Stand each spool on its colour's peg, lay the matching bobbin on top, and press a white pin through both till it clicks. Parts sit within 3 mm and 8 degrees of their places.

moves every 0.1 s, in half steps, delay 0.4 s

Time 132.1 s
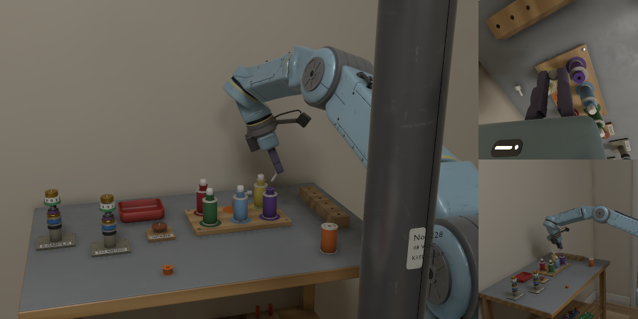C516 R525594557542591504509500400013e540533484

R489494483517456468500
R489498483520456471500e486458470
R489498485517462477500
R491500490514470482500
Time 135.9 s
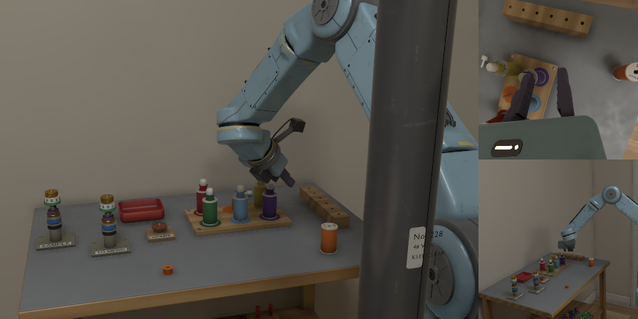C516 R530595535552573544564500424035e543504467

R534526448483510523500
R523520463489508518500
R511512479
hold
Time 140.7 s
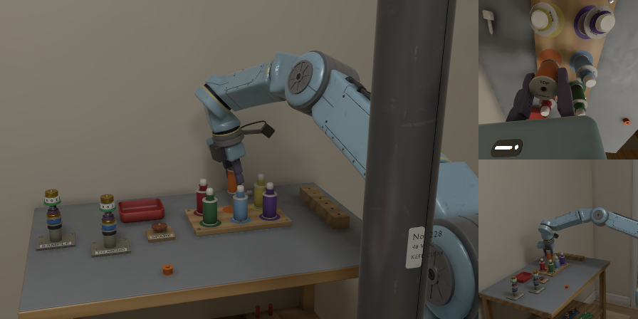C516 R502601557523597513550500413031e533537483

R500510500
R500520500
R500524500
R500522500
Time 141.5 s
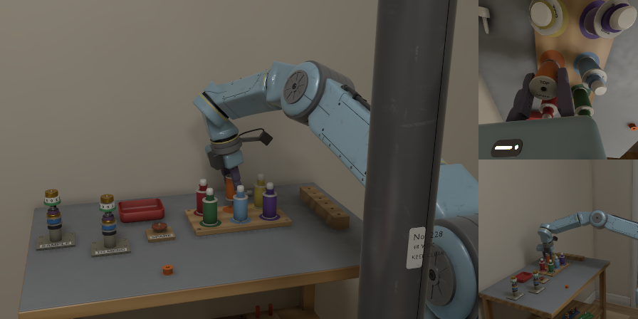C516 R501605558523596513550500413031e532540484

R500508500500500500508
hold
hold
R500500500
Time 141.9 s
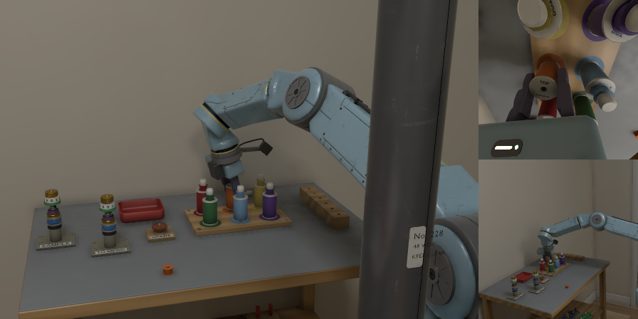C516 R501611558523596513550500413031e533543485

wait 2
R501482499
R502460496
R496440484
R489434473
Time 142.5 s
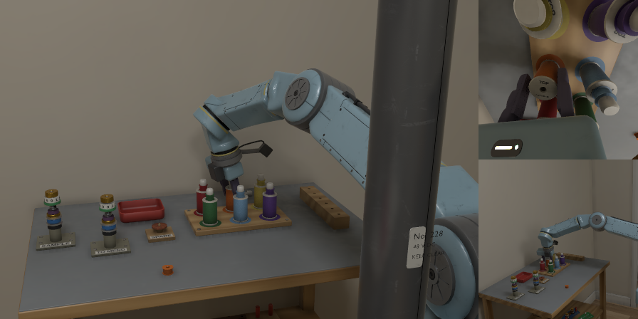C516 R501611558523597513550500413040e533543485

R477444448
R467462425500500500495
R458480406
R452494397500500500491e502440466
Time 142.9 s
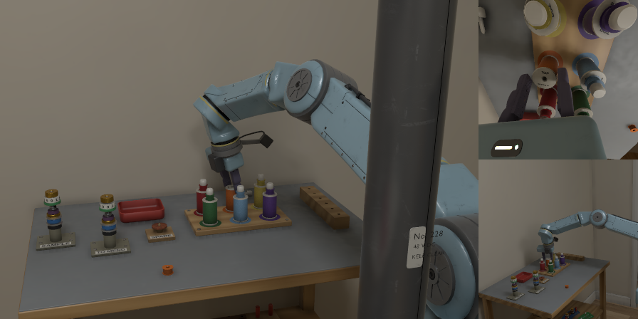C516 R501604556523596513550500413040e534538484

R452510397
R455524397500500500496
R454534399
R455542403
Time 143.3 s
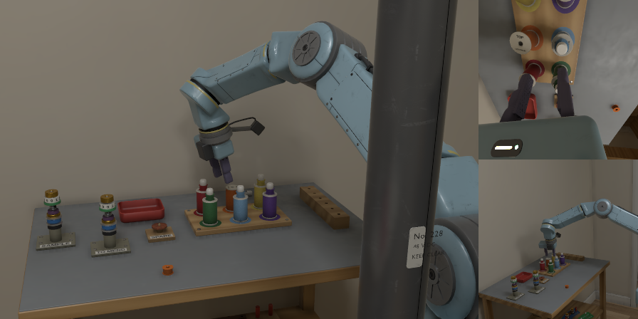C516 R495595541523596513550500413034e534522477

R455544403
R458544403
R459542407e467504487
R463540415
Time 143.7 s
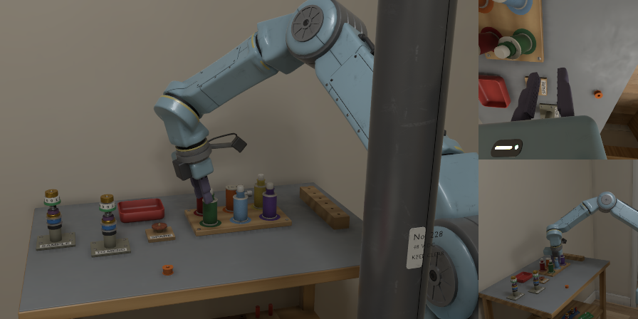C516 R485600519523596514550501413026e532514471

R471532432
R478522449
R488510475
hold
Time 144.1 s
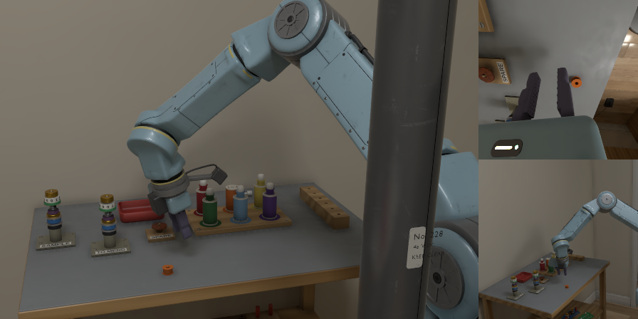C516 R475609498523596514550501413026e525513467

R500500500
hold
R500502500
R500514500
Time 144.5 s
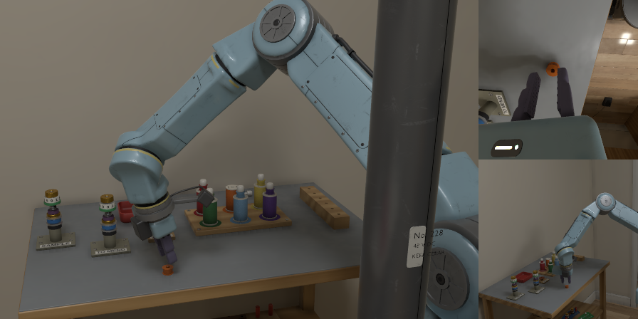C516 R471614487523596514550501413026e519514465

R501526501
R500528503
R499524501
R500514500
hold
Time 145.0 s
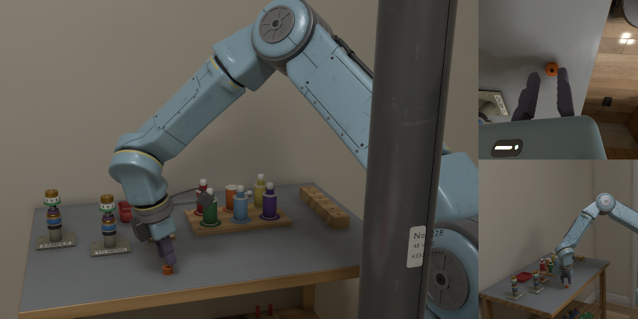C516 R471615487523596514550501413026e519515465

hold
R499500501499500501491
hold
hold
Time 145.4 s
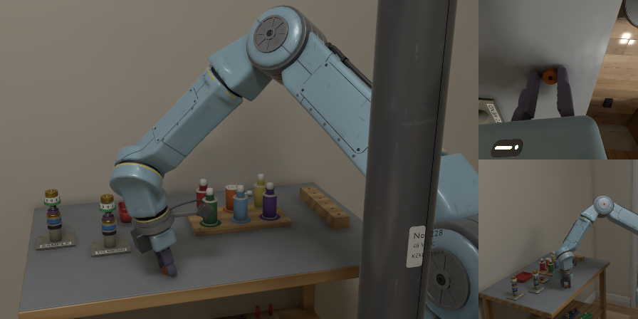C516 R470620487523596514550501413026e518518466

hold
R500500500500500500496
hold
hold
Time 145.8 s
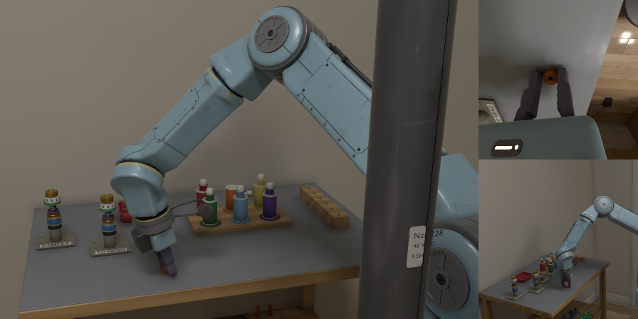C516 R470620488522597513550500413020e518518466

hold
R503486506
R505474512
R511468527500498500500
R519466545499494499500
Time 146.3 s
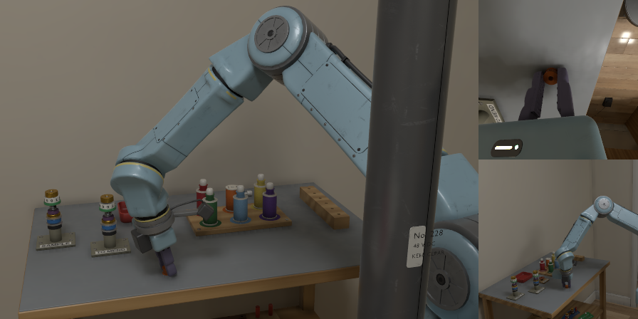C516 R470620488522597513550500413019e518518466

R527464565499492499500
R533460581500492500500
R538458590501492501500
R542456594501492499500e542502519
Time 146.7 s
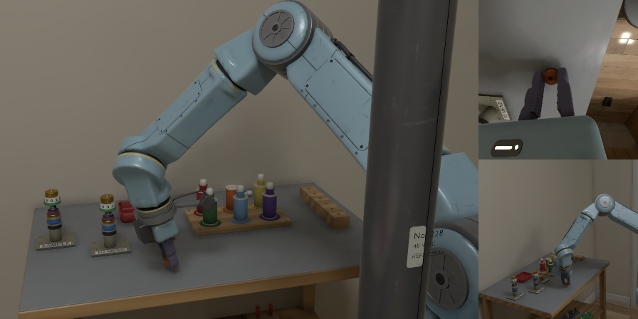C516 R472616491522597513551500414019e520516466

R540456594501490499500
R541456595500490500500
R541458595500490500500
R541468595500490500500
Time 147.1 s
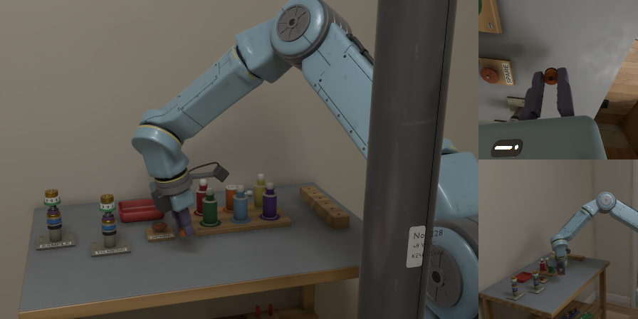C516 R478607507522597514556500417019e528514469

R541484598500490500500
R542498600500490500500
R541512595500490500500
R538520587503490500500
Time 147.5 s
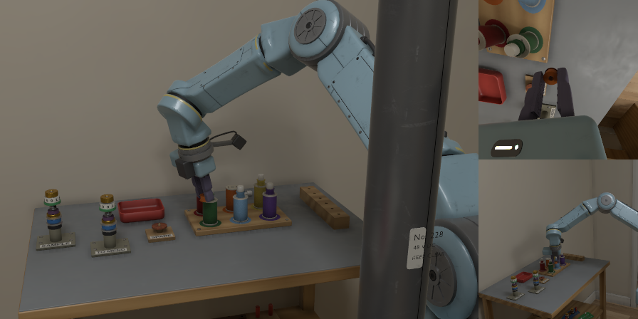C516 R487598527521596516562500421019e534516473

R528520569503492500500
R519516548500494500500
R509508524
hold
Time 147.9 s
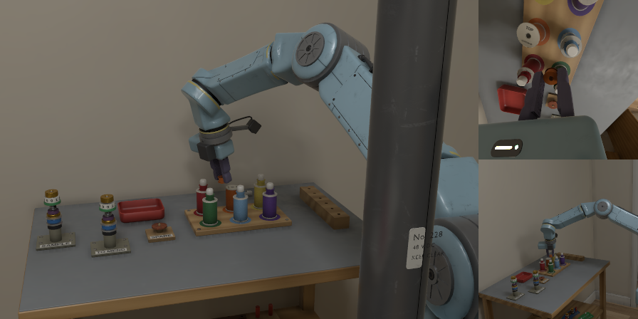C516 R496596548520597516567499426019e536526480

hold
hold
R500510500
R500520500
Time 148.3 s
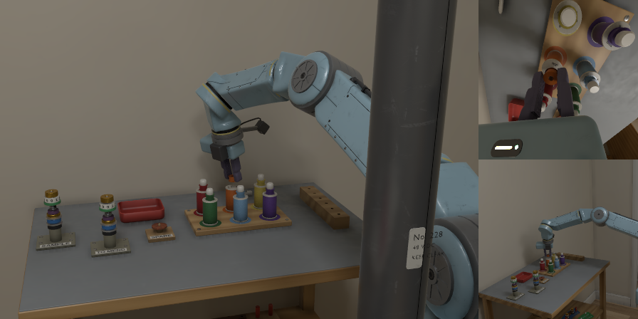C516 R501600560519597518570499429019e535536484

R500520500
R500514500500500500510
R500506500501500501507
hold
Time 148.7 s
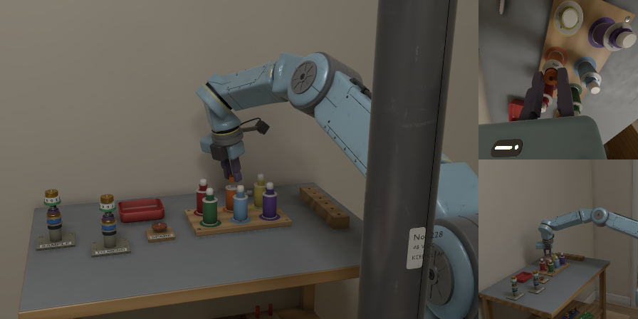C516 R501600559519597518570499429019e535536484

hold
hold
hold
R501486499501498499500
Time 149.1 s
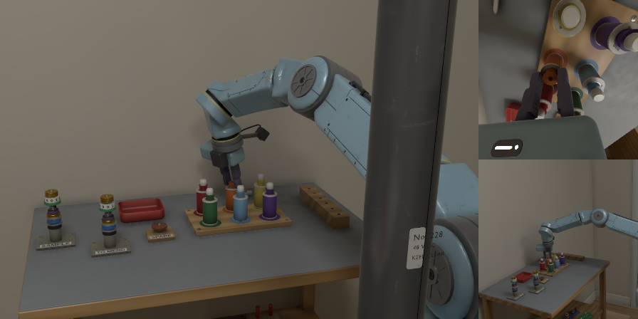C516 R501604560519597518570500429027e535538484

R504474502501496499500
R508472512503490497500
R510482526503480494505
R514496542507468493500
R519506556513458491512
